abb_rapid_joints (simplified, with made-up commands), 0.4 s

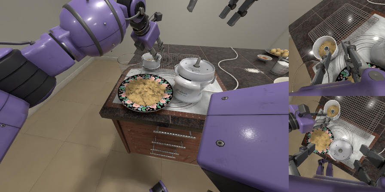R joints 83 147 -35 105 -43 87 33, 399 -443 1216, 29 7 -96, -46 -86 -20, 128. L joints 126 13 -59 68 -103 66 6, 590 -399 1050, 20 -62 -76, -97 -26 -5, 42. Torso joints 337. Camera 194 -46 1262, 56 -40 -72, -58 -81 0
T_ROB_R: MoveAbsJ [83.4,146.7,-35.2,104.7,-42.9,87.3,33.4], v10, fine, tool0;
T_ROB_R: g_MoveTo 127.9;
T_ROB_L: MoveAbsJ [126.0,12.8,-58.6,68.2,-102.9,65.9,6.0], v10, fine, tool0;
T_ROB_L: g_MoveTo 41.7;
Set_torso [336.6];

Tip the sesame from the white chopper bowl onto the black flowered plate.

T_ROB_L: MoveAbsJ [125.3,6.5,-60.1,58.4,-103.7,61.8,1.6], v150, fine, tool0;
